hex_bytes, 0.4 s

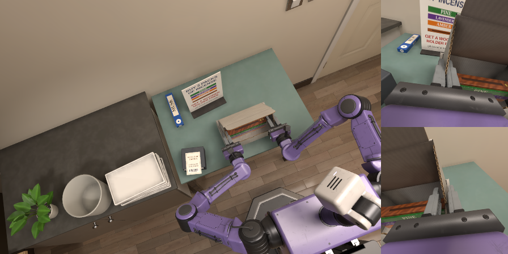R 189 1366 508, -33 22 92, 94 1 34, 20. L -39 1365 426, -34 21 92, 94 0 35, 6. Base. Camera 1488, -15 93 33, 99 16 0

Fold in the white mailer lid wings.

803804720800800800C88800800800800800800FF0800800800
